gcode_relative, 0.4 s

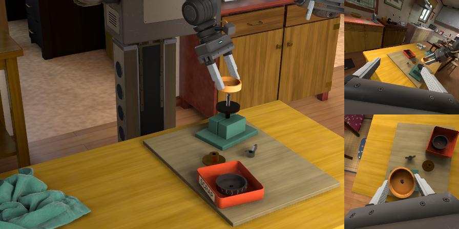R 514 -19 184, 42 22 -88, 46 -89 0, 67. L 489 332 304, 66 -69 -30, -69 -71 11, 110. Base. Camera 1750 -778 812, -80 38 -45, 43 90 0

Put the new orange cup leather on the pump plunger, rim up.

T1 G91 G1 X-0.2 Y2.9 Z-12.6 A-0.1 B0.3 C0.8 S64.8
